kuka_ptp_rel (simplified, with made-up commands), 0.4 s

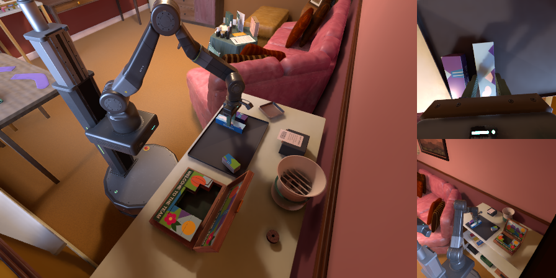R joints -25 48 78 0 53 39, 584 175 42, 0 0 -100, -24 -97 0, 39. Torso joints 364. Base. Camera 722 -572 768, -22 62 -76, 94 33 0

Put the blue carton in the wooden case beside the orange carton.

PTP_REL {A1 0.08, A2 -1.03, A3 -0.44, A4 0.01, A5 1.51, A6 -0.07}
GRIP(38.0)
